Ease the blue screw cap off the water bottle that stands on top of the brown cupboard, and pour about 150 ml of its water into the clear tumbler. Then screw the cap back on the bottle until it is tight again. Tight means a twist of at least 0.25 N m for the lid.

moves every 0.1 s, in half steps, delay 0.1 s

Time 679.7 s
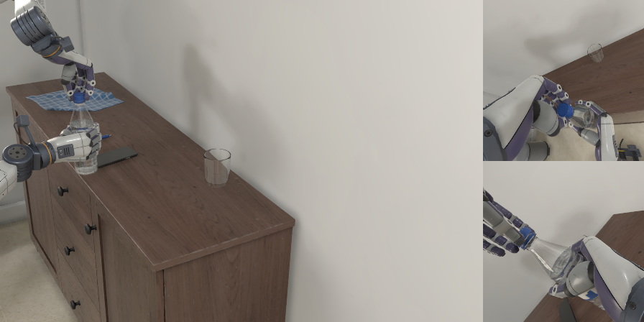C526 R405667629517498599598496483037t514506626i520563624m504555626r487559622l472571610e342684512 L403642622500600500438500422019t505472623i525441625m504435626r488444622l473442610e356582678

L499500497499476502500i494524488e507470474
L499500497499454502500e512446452
L499498497500458500500e509450457
L499498497500478500500t507462483i499528488m501511494
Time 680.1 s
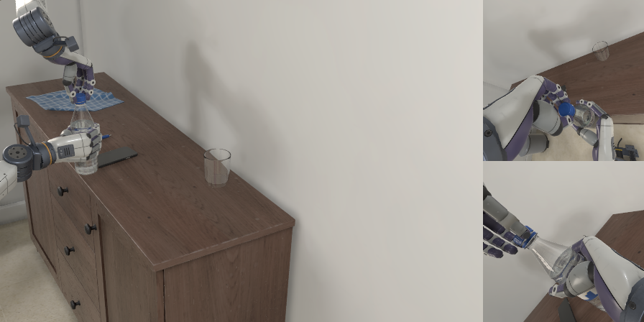C526 R405668629517498598598496482037t515507626i520563624m504555626r487559622l472571610e342684512 L403642622500600500449500414021t522474624i521436626m504440625r488444622l473442610e357577674

Lt495465485i501527489m500505497
Lt490467486
Lt487469487
Lt495482495i503517495m501502499
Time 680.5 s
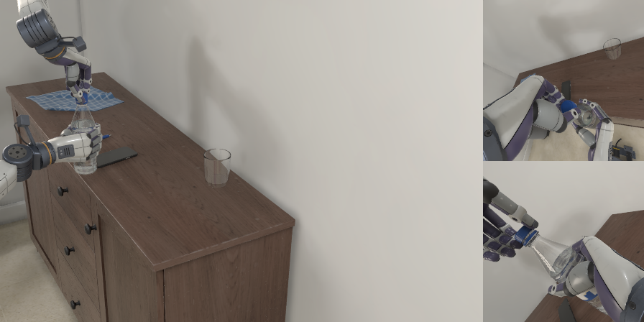C526 R405668629518498598598497482037t517507627i520564624m504556626r487559622l472571610e342684512 L403642622500600501457501410013t535469622i516436626m504447622r488444622l473442610e358574671

L502498496t500498500i501502500m501501500
Rt496522499l500498500 Lt501502500i500499500m501499500r500498500l500498500
Lt501503499i499497499m500496499r500495500l500495500
Lt496508500i500493499m500487500r500486500l500486500
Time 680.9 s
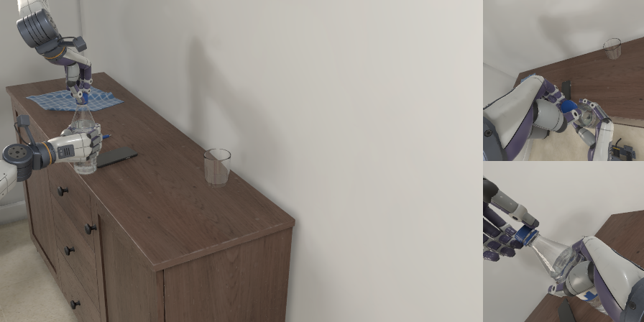C526 R406668629518498598598497482037t517508627i520564624m504556626r487559622l472571610e342684512 L403642622500600500457500409016t536471623i516434626m504446623r488444622l473442610e358574671

Lt488516502i501485499m500480501r500481500l500484501
Lt485512502i502488499m501480502r500485500l500488500
Lt486506502i502495500m501485502r500490500l500490499
Lt491500500m500494501
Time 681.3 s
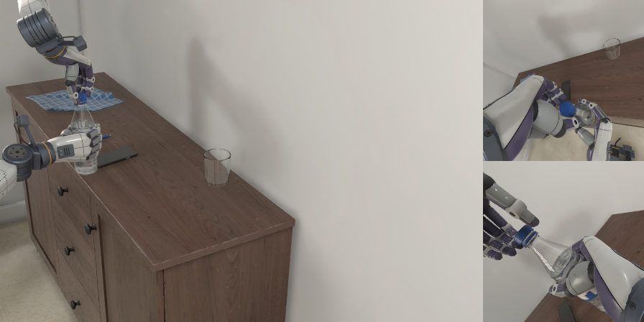C526 R405668629518498598598496482036t515508626i520564624m504556626r487559622l472571610e341684512 L403642622500600500457500410045t526484624i517421625m504427624r488426622l473426610e358574671

Lt494499500i503502500m500499500
Lm500502500
Li502501500
hold
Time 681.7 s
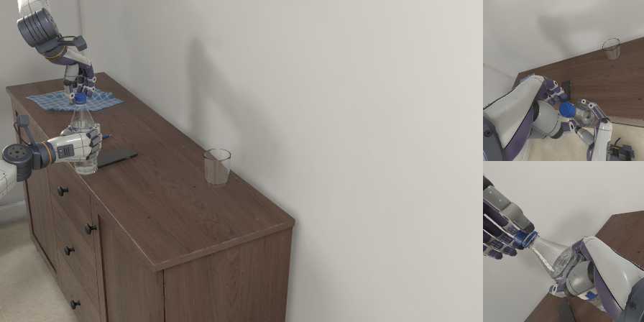C526 R405668629518498598598496482036t515508626i520564624m504556626r487559622l472571610e341684512 L403642622500600500457500410048t516485624i520422625m504421625r488422622l473420609e358574671

Rt497522499 L500498500
hold
hold
hold
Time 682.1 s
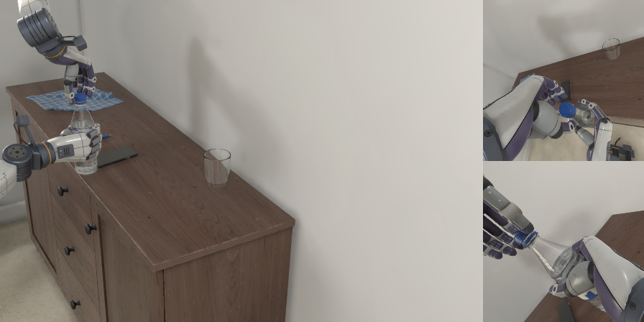C526 R405668629518498598598496482036t515509626i520564624m504556626r487560622l472571610e341684512 L403642622500600500457500410047t516485624i521422625m504422625r488422622l473420609e358574671

hold
L496502498t500497500i500501500r500502500l500501500
L494502499t500493500i500503500m500501500r500504500l500504500
Lt500499500i500501500m500500501
Lt500495500i500503500m500502500
Lt499500500i500501500m499500500
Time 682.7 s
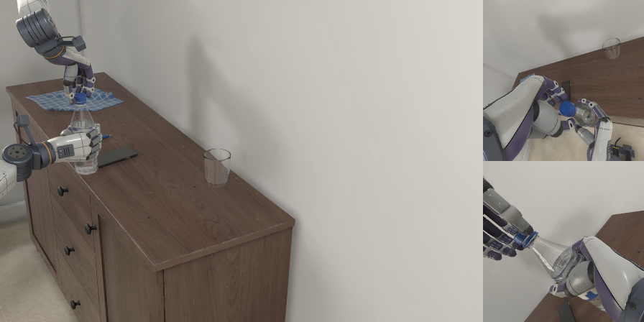C526 R405668629518498598598496482036t515509626i520564624m504556626r487560622l472571610e341684512 L403642622500600500457500410042t516481624i521424625m504423625r488424622l473422609e358574671

Lt500495500i500503500m500501500
Lt500499500i500501500
Lt500495500i500503500m500502500r500505500l500505500
Li500505500m500505500
